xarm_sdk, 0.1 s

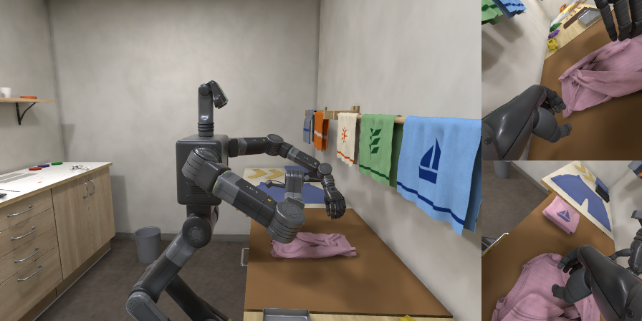R 343 36 912, -1 -13 -99, 8 99 -14, 33, tips 15 23 124, 21 71 125, 4 71 125, -13 71 121, -28 74 109. L 557 171 889, 2 -8 -100, -22 97 -8, 30, tips 15 -24 125, 21 -69 125, 4 -70 125, -13 -70 122, -28 -72 109. Base. Camera 209 -1154 1390, -6 98 -18, 100 6 -1
right.set_servo_cartesian([343.1, 36.2, 912.5, -172.2, 0.0, 175.5])
right.set_gripper_position(295)
right.move_thumb(14.9, 23.0, 124.3)
right.move_index(21.1, 71.3, 125.2)
right.move_middle(3.8, 71.4, 125.3)
right.move_ring(-12.8, 71.1, 121.2)
right.move_little(-27.7, 73.7, 109.5)
left.set_servo_cartesian([557.1, 171.5, 888.8, -175.3, 0.0, -167.3])
left.set_gripper_position(269)
left.move_thumb(14.8, -24.2, 124.6)
left.move_index(20.7, -69.5, 125.3)
left.move_middle(3.8, -69.6, 125.1)
left.move_ring(-12.5, -70.4, 121.7)
left.move_little(-27.6, -72.2, 109.3)
base.move(0.0, 0.0, 0.0)

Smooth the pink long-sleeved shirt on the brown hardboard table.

right.set_servo_cartesian([339.2, 63.8, 899.5, -171.2, 0.0, 177.0])
right.set_gripper_position(296)
right.move_thumb(15.0, 23.2, 124.3)
right.move_index(21.1, 71.4, 125.2)
right.move_middle(3.9, 71.4, 125.3)
right.move_ring(-12.8, 71.2, 121.2)
right.move_little(-27.6, 73.0, 109.5)
left.set_servo_cartesian([564.1, 162.5, 880.4, -175.7, 0.0, -168.3])
left.set_gripper_position(264)
left.move_thumb(14.7, -24.4, 124.6)
left.move_index(20.7, -69.4, 125.3)
left.move_middle(3.8, -68.6, 125.1)
left.move_ring(-12.5, -69.4, 121.7)
left.move_little(-27.5, -72.0, 109.3)
base.move(-0.1, 0.0, 0.0)
